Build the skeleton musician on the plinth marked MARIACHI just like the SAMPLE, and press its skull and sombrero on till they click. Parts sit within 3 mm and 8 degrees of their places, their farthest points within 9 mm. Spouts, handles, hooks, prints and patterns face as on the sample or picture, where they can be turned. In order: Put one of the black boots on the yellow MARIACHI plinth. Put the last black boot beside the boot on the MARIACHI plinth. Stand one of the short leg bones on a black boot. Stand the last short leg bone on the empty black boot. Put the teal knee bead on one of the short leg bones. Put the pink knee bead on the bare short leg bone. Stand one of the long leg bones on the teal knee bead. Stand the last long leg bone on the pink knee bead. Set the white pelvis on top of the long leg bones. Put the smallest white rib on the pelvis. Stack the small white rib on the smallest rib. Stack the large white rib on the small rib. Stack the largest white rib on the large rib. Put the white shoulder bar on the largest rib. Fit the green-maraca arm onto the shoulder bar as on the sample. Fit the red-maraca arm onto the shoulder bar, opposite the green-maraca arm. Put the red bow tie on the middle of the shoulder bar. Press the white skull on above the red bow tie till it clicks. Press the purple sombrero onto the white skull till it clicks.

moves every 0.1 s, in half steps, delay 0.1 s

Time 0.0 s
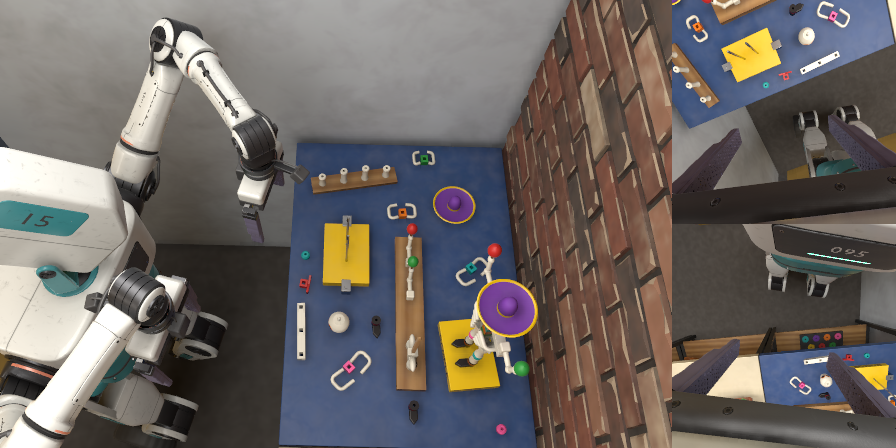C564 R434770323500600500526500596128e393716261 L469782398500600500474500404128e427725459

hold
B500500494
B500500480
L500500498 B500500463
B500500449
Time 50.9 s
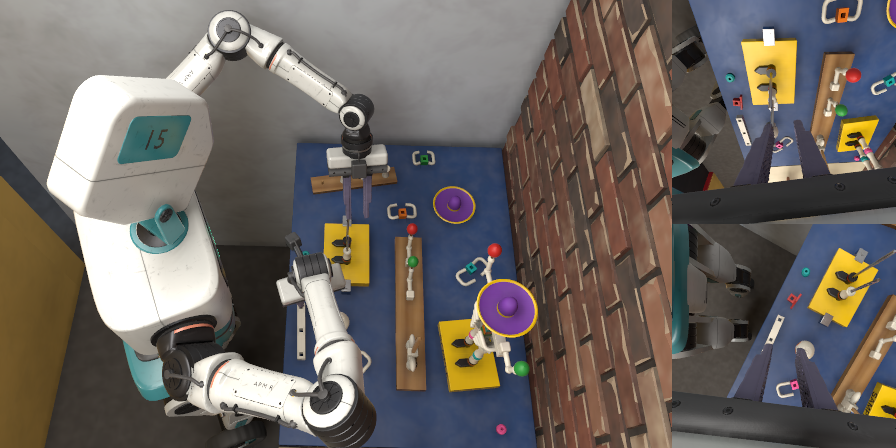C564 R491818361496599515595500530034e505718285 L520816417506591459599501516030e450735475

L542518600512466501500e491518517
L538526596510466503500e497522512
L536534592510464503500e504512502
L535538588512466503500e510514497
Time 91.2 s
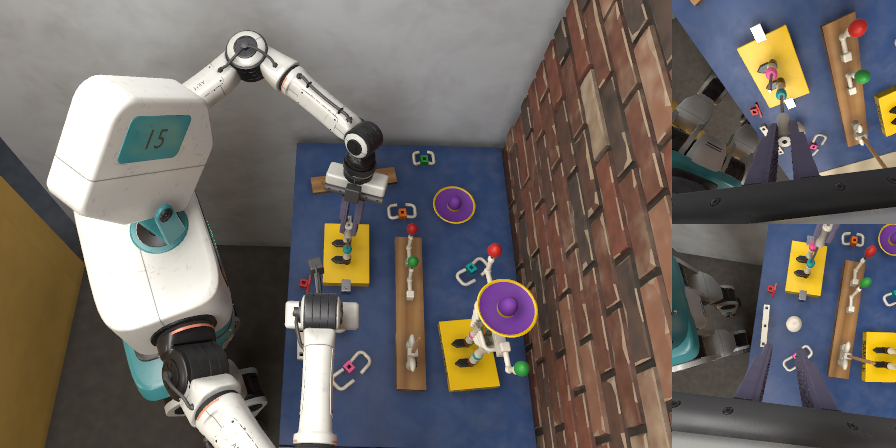C564 R499797344501597526600500498034e491736251 L512817402491595470596500472016e459743468

L500510500
L500510500
L500508500
L500506500
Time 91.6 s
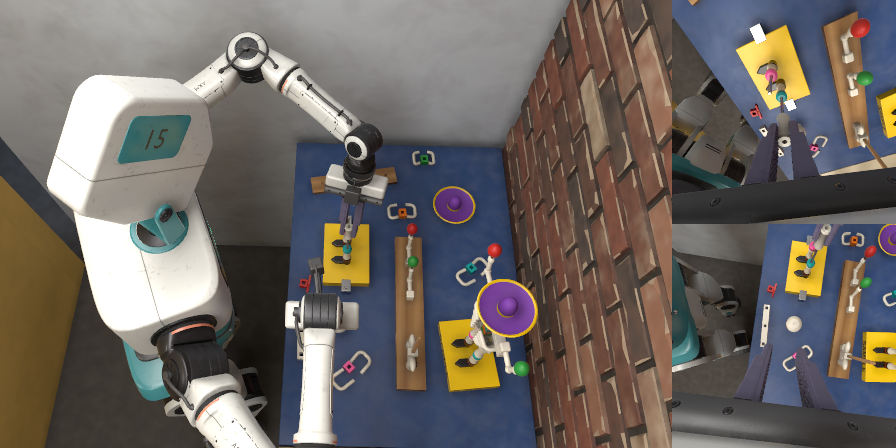C564 R499797344501597526600500498034e491736251 L512819402491595470596500472016e459745468

hold
hold
hold
L500514500
L500530500
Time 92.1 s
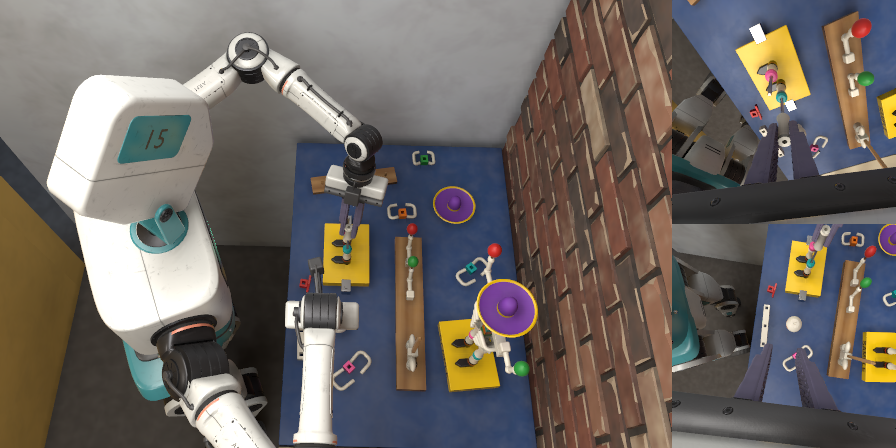C564 R499797344501597526600500498034e491736251 L512820402491595470596500472016e460746468

L500544500e504518500
L500552500e506520498
L500552500e506522498
L500544500e502518500
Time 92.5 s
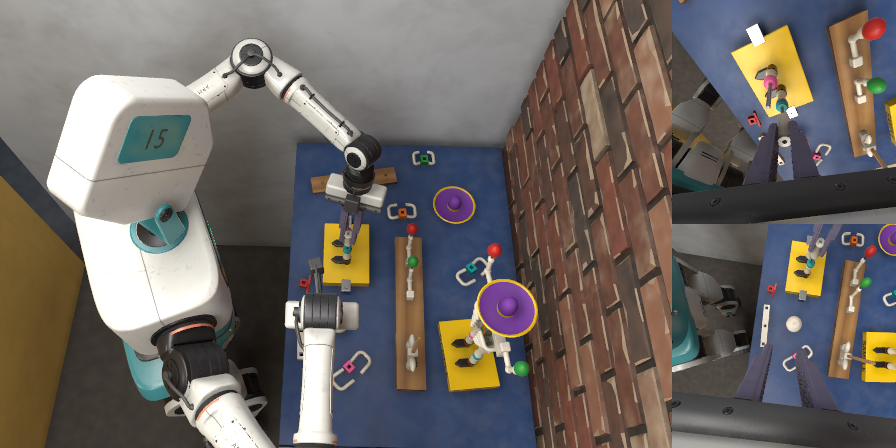C564 R499797344501597526600500498034e491736251 L512830402491595470596500472016e460749468

L500530500
L500518500
L500510500
L500502502500500500514
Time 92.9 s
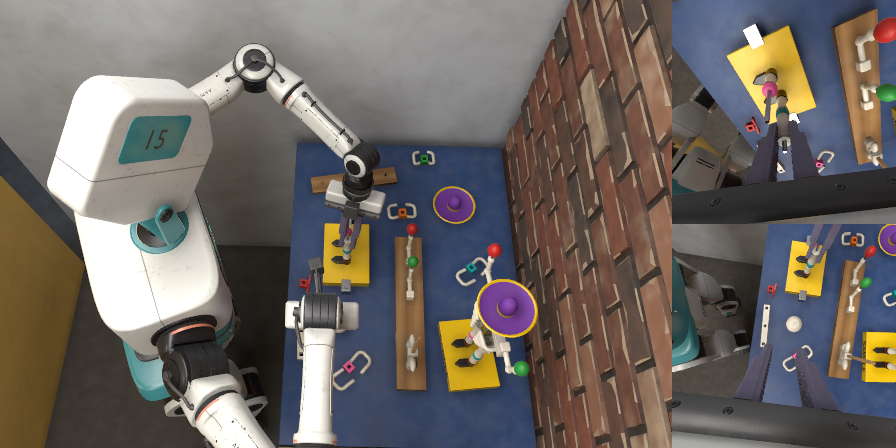C564 R499797344501597526600500498034e491737251 L512835402491595470596500472016e461752468

L500502502
hold
hold
hold
hold
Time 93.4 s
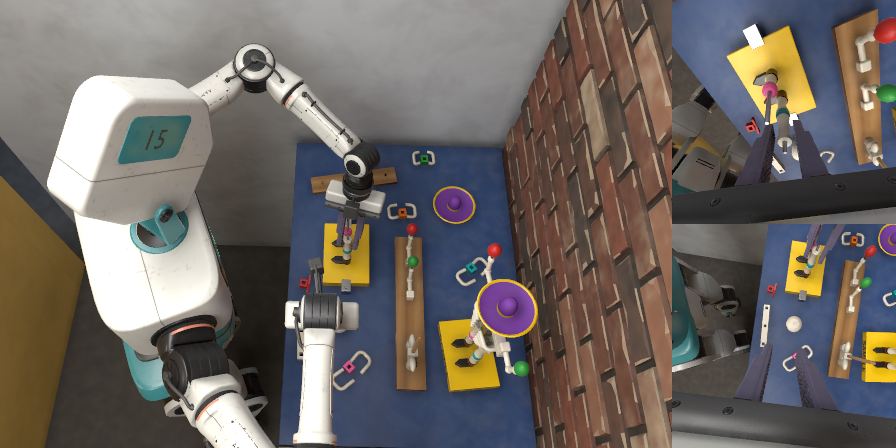C564 R499797344501597526600500498034e491737251 L512836402491595470596500472030e461752468

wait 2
L500488500
L500474500
L500454500
L500440500
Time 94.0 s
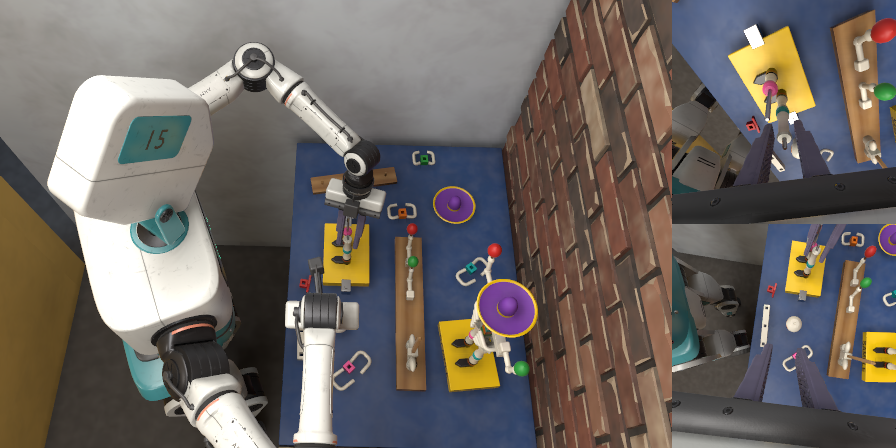C564 R499797344501597526600500498034e491737251 L512833402491595470596500472030e461751468

L502436506500502500500
L505444520502504500500
L511458545504508498500e490476507
L516474573506514498500e491484509
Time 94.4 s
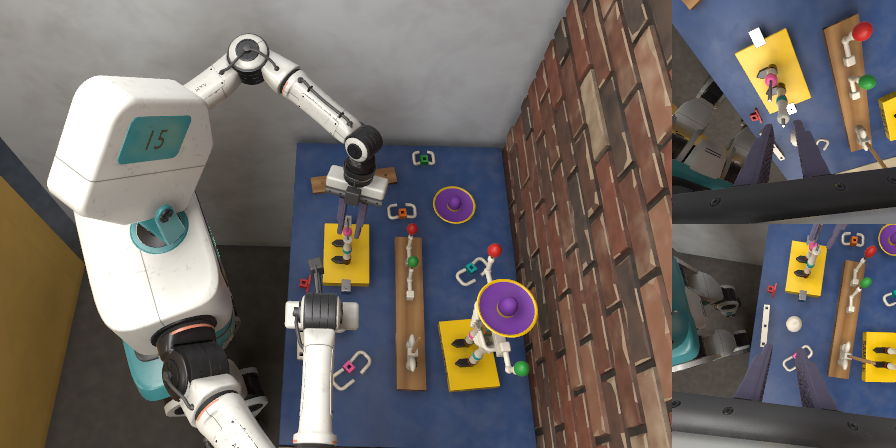C564 R499797344501597526600500498034e491737251 L513820404491595470596500471030e459746469

L520492591510520497500
L516508599512522495500
L514524599512524495500
L512536597512524495500
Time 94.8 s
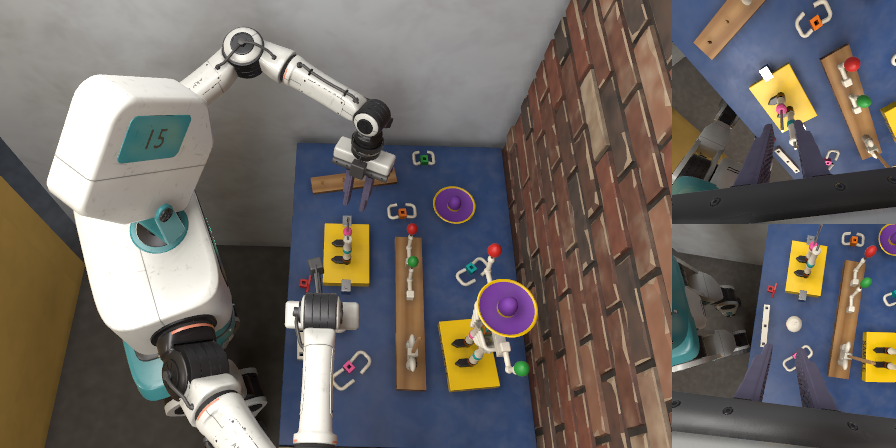C564 R499797344501597526600500498034e491736251 L517818425490597479590499456030e456745473

L514544593512526493500e491514513
L516546591513526491500
L517550587513526491500
L519552587511526491500
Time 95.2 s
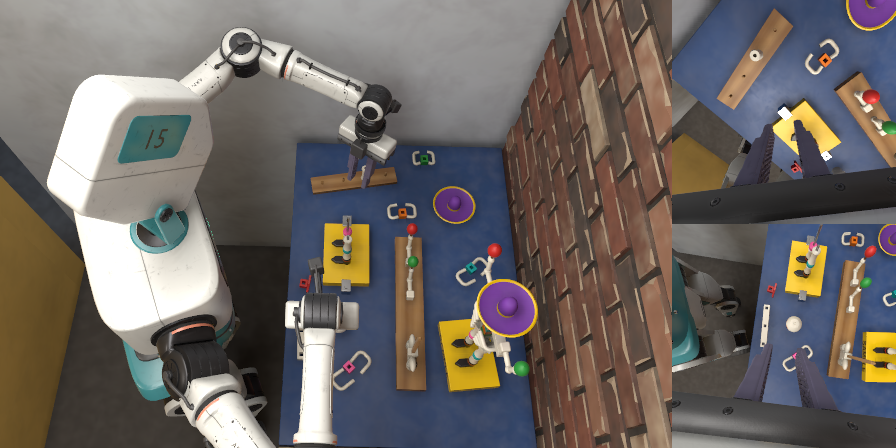C564 R499797344501597526600500498034e491736251 L520826443492599488581500442030e455748475

L521554583511526489500
L523554577509524489500
L520552559507520492500
L515548541508514494500e504518498
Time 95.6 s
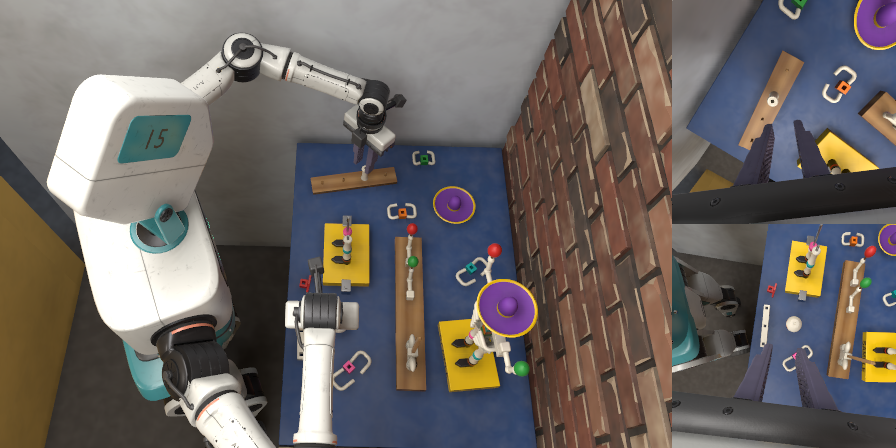C564 R499797344501597526600500498034e491736251 L524838461497600496568500427030e454755477

L507536522506508496500
L504522508502504498500
L502512502
hold
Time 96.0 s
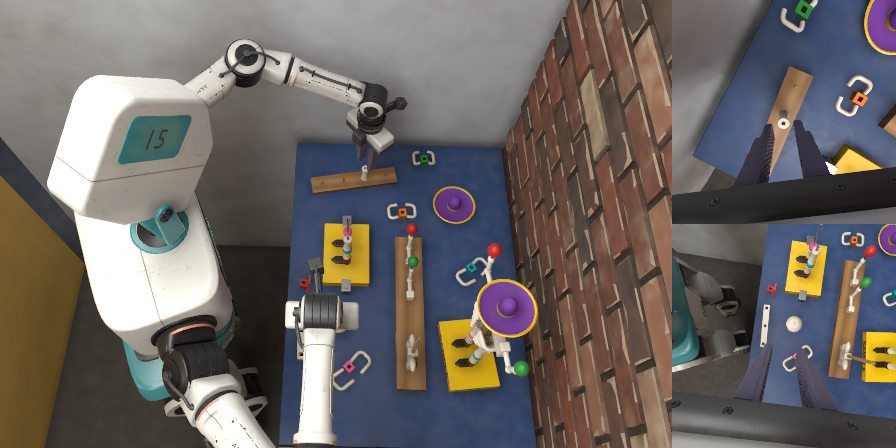C564 R499797344501597526600500498034e491736251 L526846467500600500563500422030e454758476

hold
hold
hold
L498510500
L496520500
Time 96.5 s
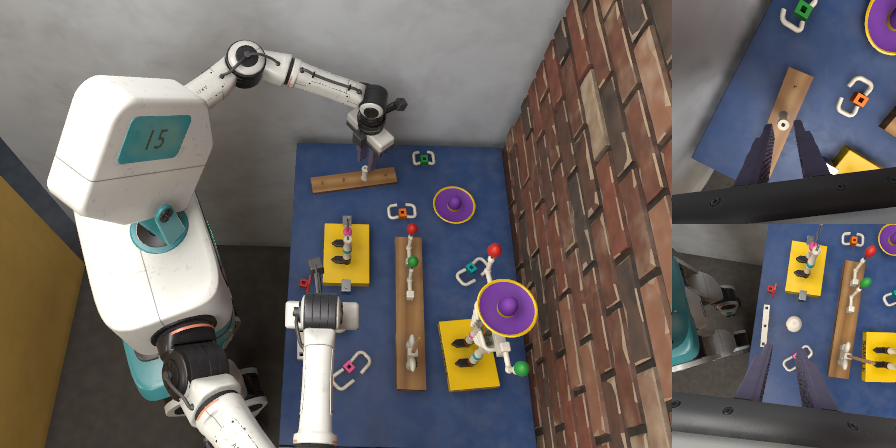C564 R499797344501597526600500498034e491736251 L526847467500600500563500422030e454759476

L496536500
L500544500
L502544500
L500538500
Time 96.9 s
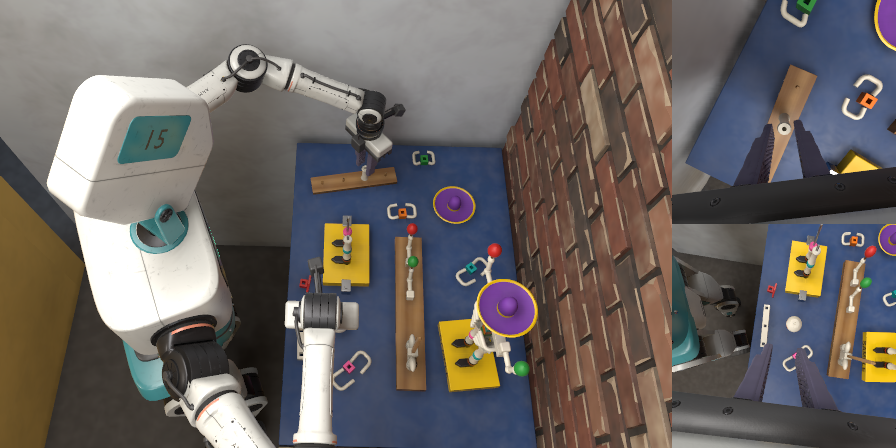C564 R499797344501597526600500498034e491736251 L526855467500600500563500422030e455764475

L500526500
L500516500
hold
L500502500
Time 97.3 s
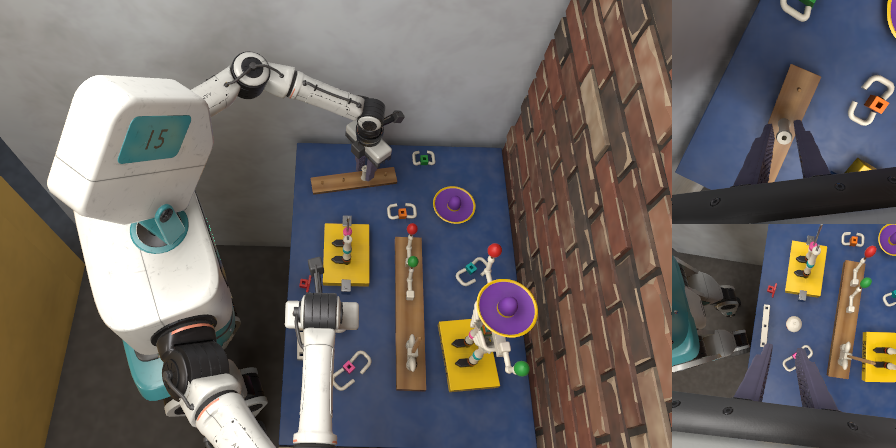C564 R499797344501597526600500498034e491736251 L526860467500600500563500422030e456766474

hold
L500500500502500500470
hold
hold
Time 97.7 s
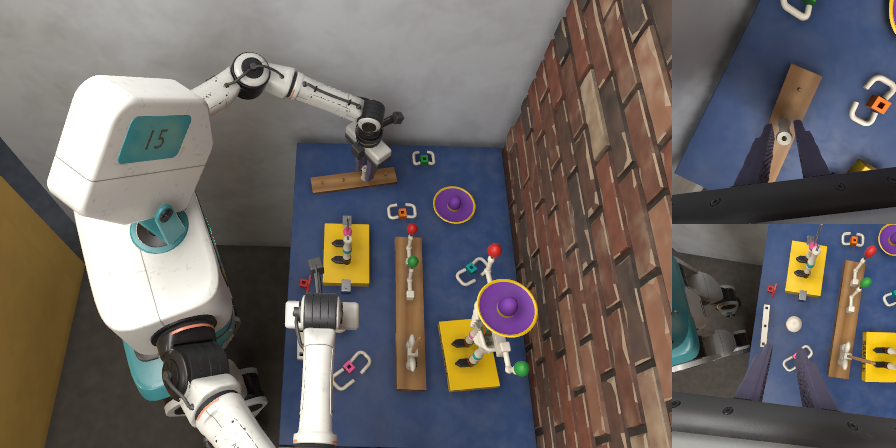C564 R499797344501597526600500498034e491736251 L526860467500600501563501422030e456766474

hold
hold
hold
hold
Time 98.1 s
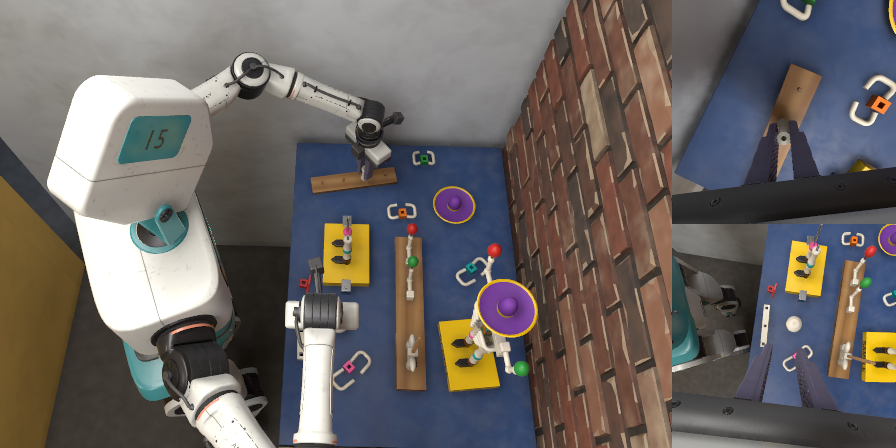C564 R499797344501597526600500498034e491736251 L526860467500600501563501422016e456766474

hold
L500490500
L500480500
L500470500e496476504
L500464498498502500500
L497448486498508500500
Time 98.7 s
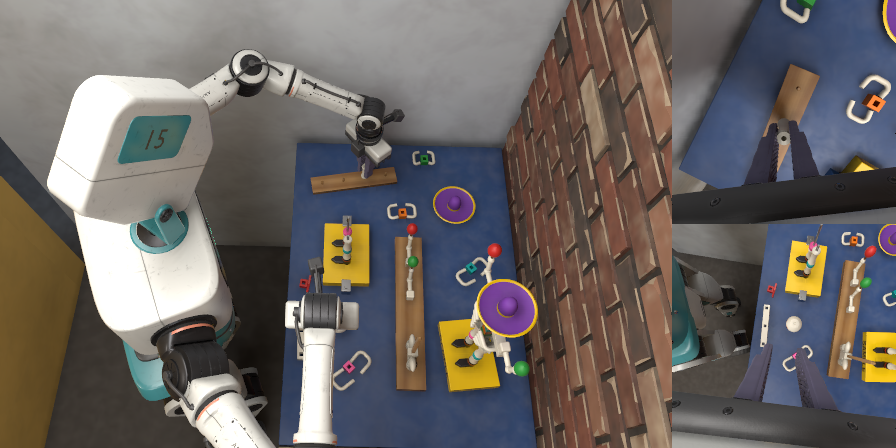C564 R499797344501597526600500498034e491736251 L526855467500600501562500422016e455762475

L494434470500516500500
L491424452500522500500
L486424439500528500500
L484426433500532500500e498456498
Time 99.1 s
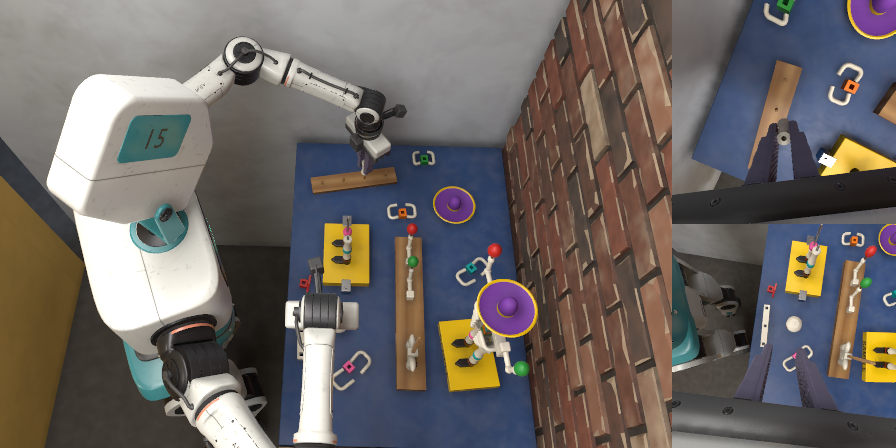C564 R499797344501597526600500498034e491736251 L524843461501600500554500416016e453756477

L484432429500532502500e503456490
L483436423500532502500e505458486
L481438421500534500500
L479438421500534500500
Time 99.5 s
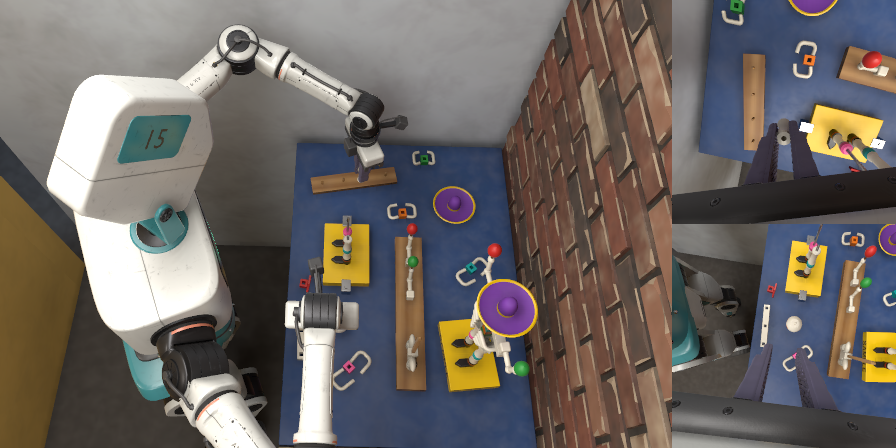C564 R499797344501597526600500498034e491736251 L520826443501600501529501404016e453744475

L477442419498532502500
L477448419498530502500
L477456421500526500500
L480478431500518500500
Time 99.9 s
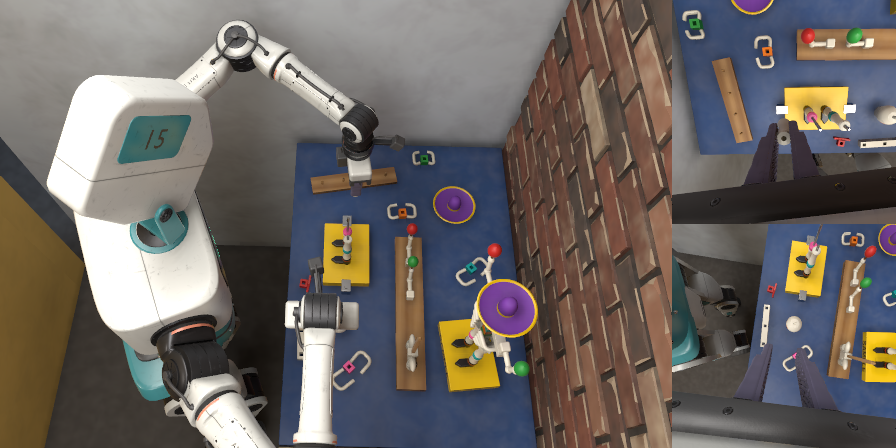C564 R499797344501597526600500498034e491736251 L515814426501600500505500400016e456739471

L485500443500512500500e515490479
L492516464
L497518486
L498512496498500500500
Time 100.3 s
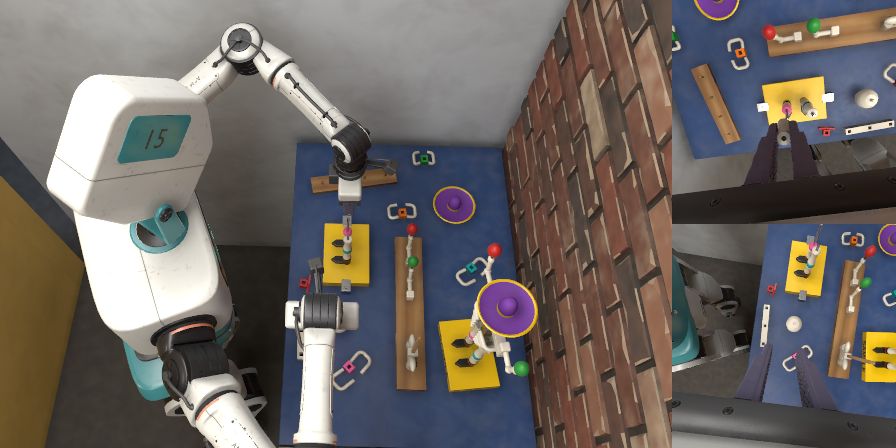C564 R499797344501597526600500498034e491736251 L512814415501600501498501400016e458738467

L500504500
hold
hold
L500504498500500502500
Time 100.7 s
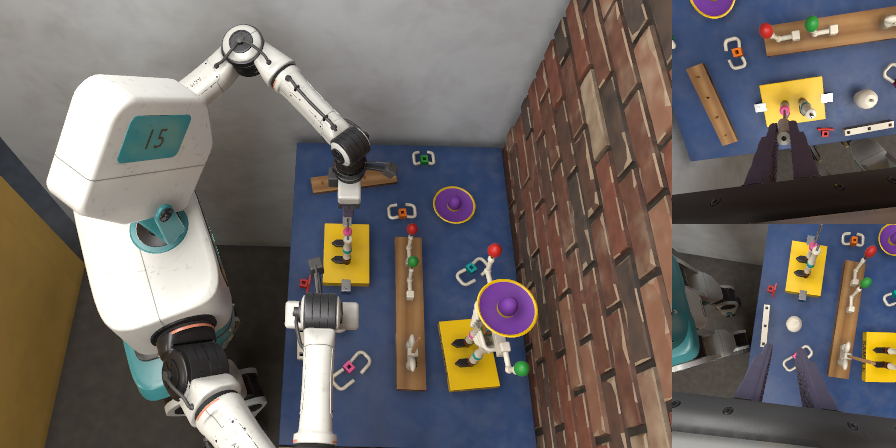C564 R499797344501597526600500498034e491736251 L512815415501600500497500400016e458738468

L502508498
L502512498500500502500
L500514500
L500512500
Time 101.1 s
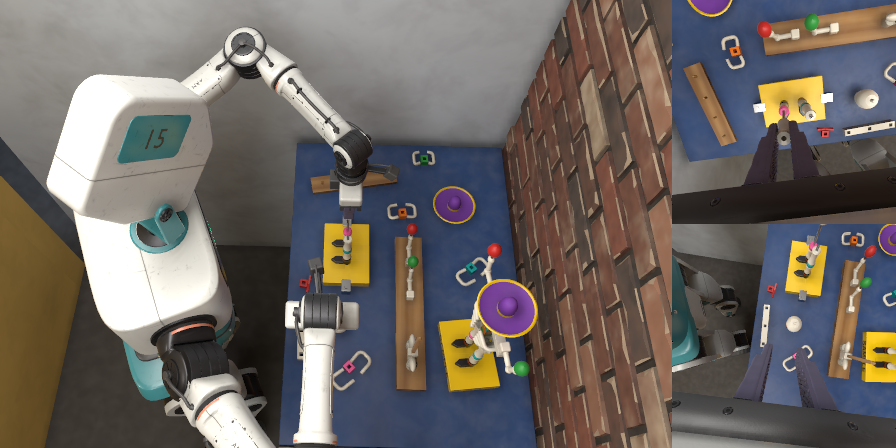C564 R499797344501597526600500498034e491736251 L513817415500600500497500400016e459739467

L500510500
L500510500
L500510500
L500508500
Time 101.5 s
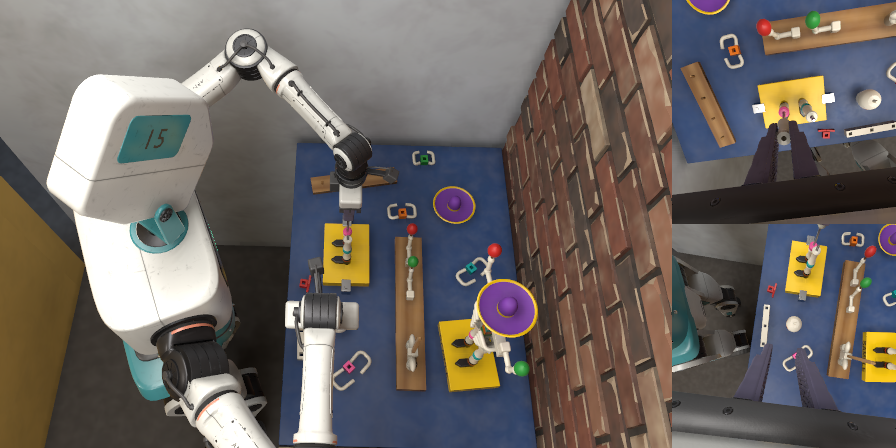C564 R499797344501597526600500498034e491736251 L513819415500600500497500400016e459741467

L500506500
hold
hold
hold
L500514500
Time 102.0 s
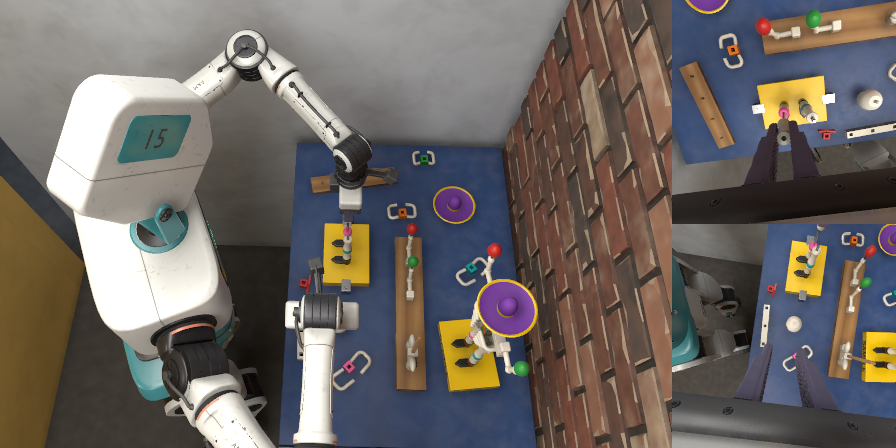C564 R499797344501597526600500498034e491736251 L513820415500600500497500400016e460741467

L500530500
L500544500
L500550500e508518496
L500550500
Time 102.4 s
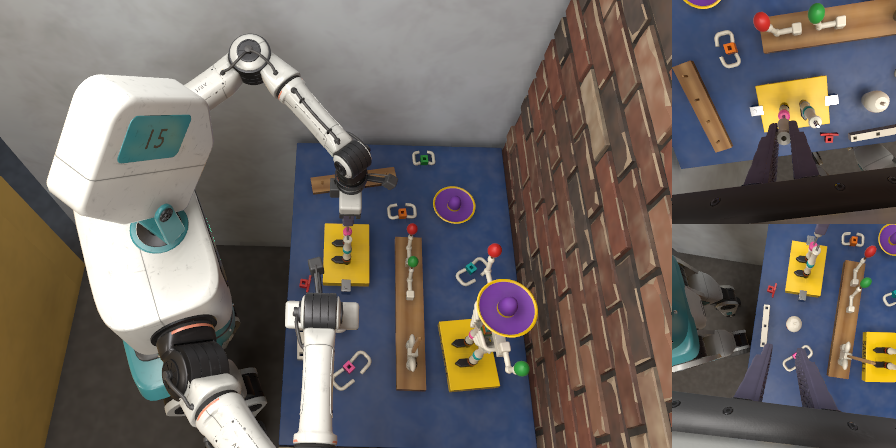C564 R499797344501597526600500498034e491736251 L513827415500600500498500400016e460744467

L500544500
L500532500
L500520500
hold
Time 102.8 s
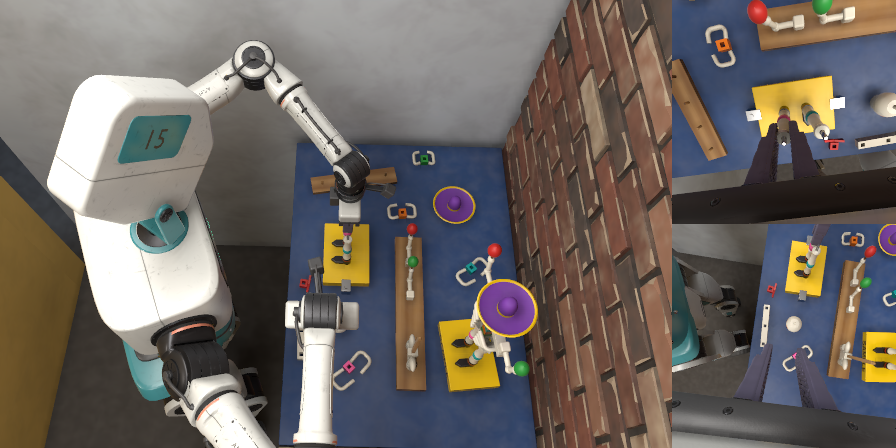C564 R499797344501597526600500498034e491736251 L513836415500600500497500400016e462748467

L500502500500500500514
hold
hold
hold
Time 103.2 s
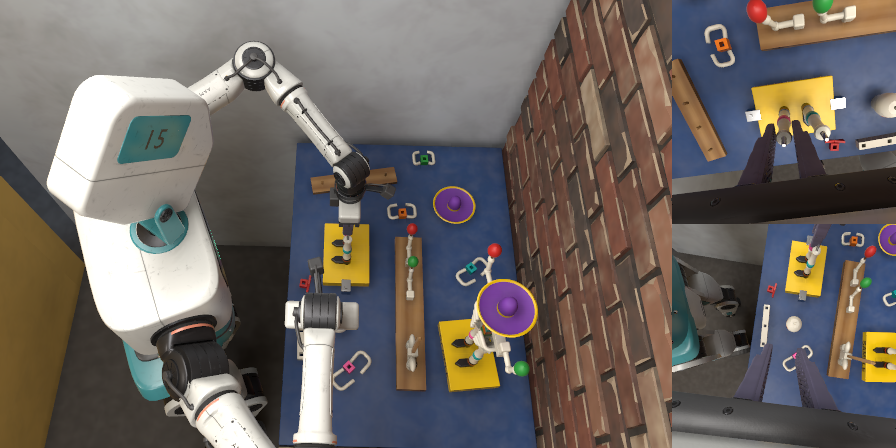C564 R499797344501597526600500498034e491736251 L513836415500600500497500400030e462749467

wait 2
R506490502 L500486500
R516478501498502500500 L500472500
R542476497 L500452500
R568482494e505490510 L500434502
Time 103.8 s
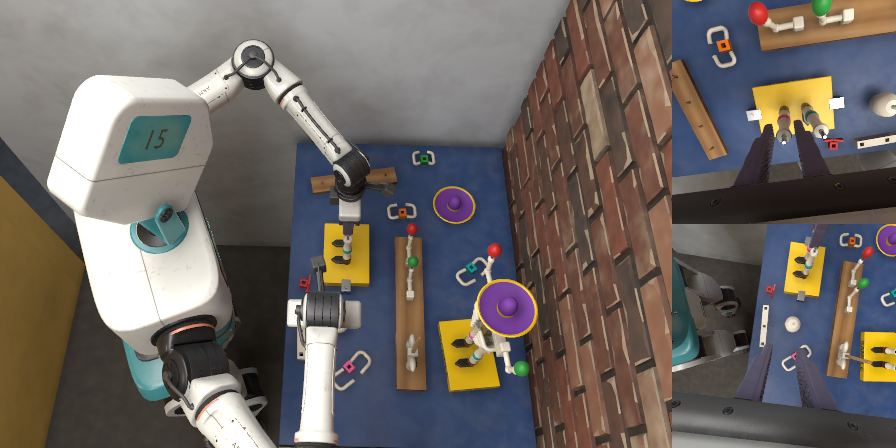C564 R500795344501597525600500497034e492735252 L513834415500600500498500400030e461748467

R586496491498502500500 L505426510
R593512488496502500492 L509428523500500498500
R594526490496502500500 L521438549e479470513
R594534492496502498500 L532450572500500498500
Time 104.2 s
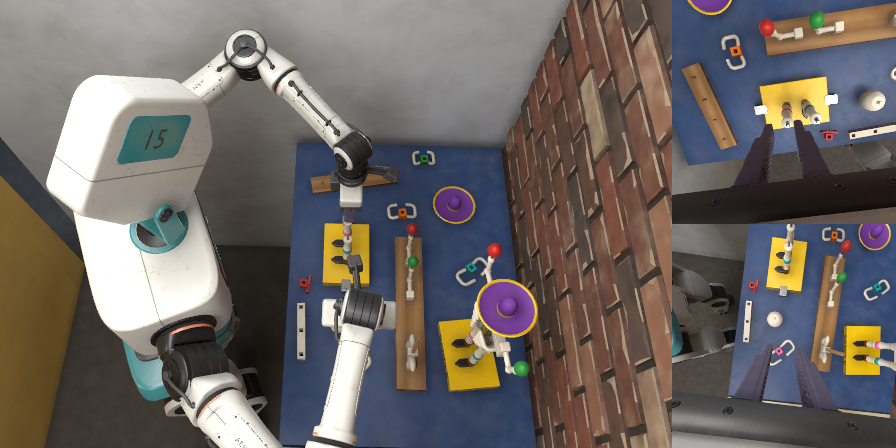C564 R517794342500597524600501496034e494734255 L513818417501600500498500400030e458741468

R592540494496500498500 L539466586500500498500
R588544499496500498500e532498536 L544484592500502498500
R582550503494500498500e532498538 L546498593
R574554503494500498500e535504542 L546506593
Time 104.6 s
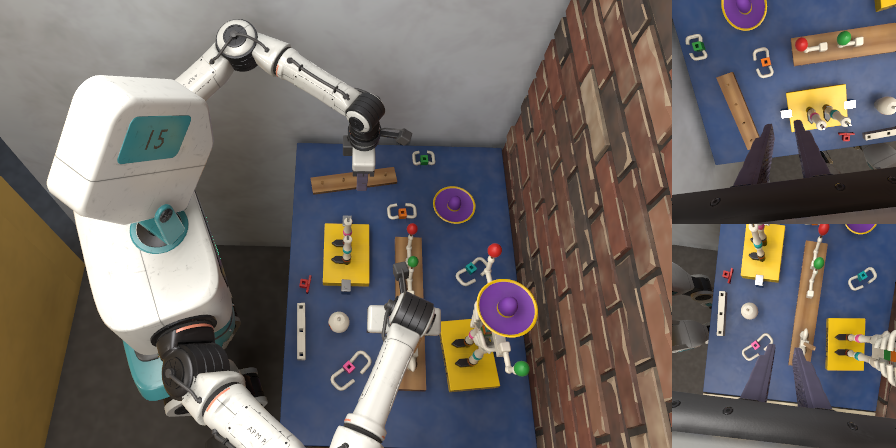C564 R537802341500598521600501496026e501735261 L522811435502600500497500400030e455739472

R558554502e528510534 L546514591
R540550502498500498500 L543520588502498502500
R520536501 L536524572
R508522502 L529522556502500502500
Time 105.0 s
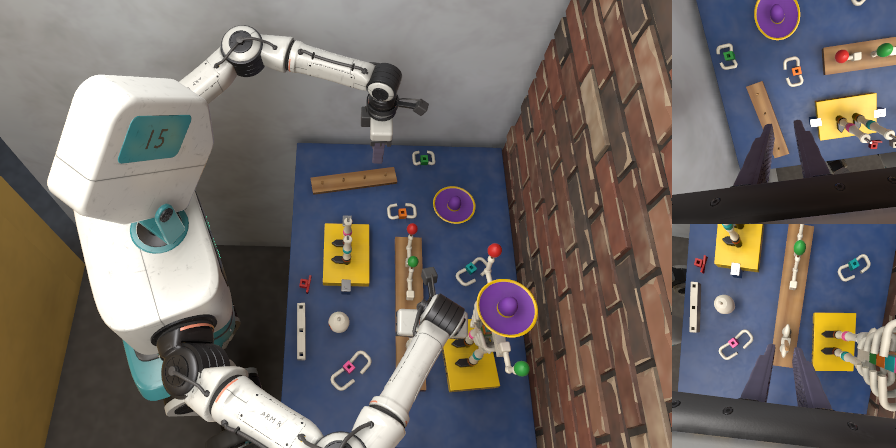C564 R551815341500599517600501496026e507737269 L533814457501600499497499400030e458746470

R502510500 L518520535
L511518517
L506510508
R498500502
